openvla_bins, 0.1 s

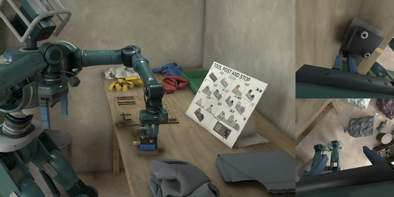R -292 62 1234, 0 95 32, -25 31 -92, 110. L 21 161 1626, -4 91 42, -98 5 -19, 14. Base. Camera 1519, 0 -95 -32

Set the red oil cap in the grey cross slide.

128 128 128 128 128 128 255 128 128 128 128 128 128 1 128 128 128
